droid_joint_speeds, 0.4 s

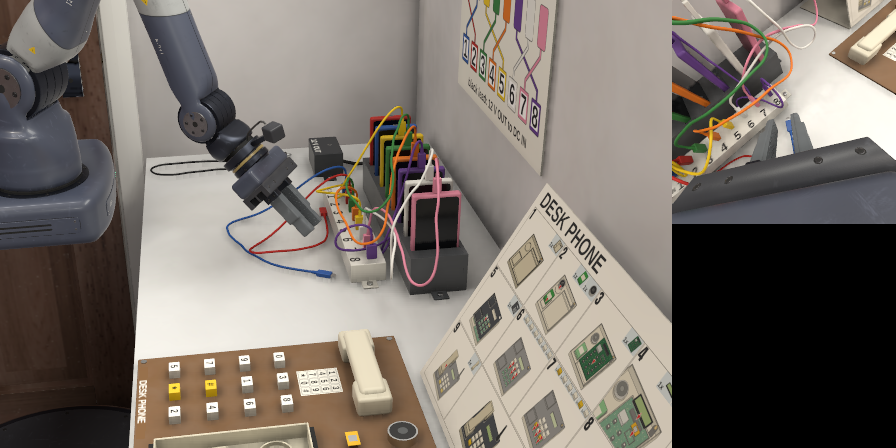R joints 24 42 118 7 -26 -3, 480 -198 891, 63 -34 -70, -48 -88 0, 22. Torso joints 532. Base. Camera 312 -1496 1535, 14 88 -44, 99 -17 -1

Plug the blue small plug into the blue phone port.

[0.01, 0.12, -0.12, -0.01, 0.00, 0.02, 0.80, 0.000, 0.000, 0.000, 0.000]
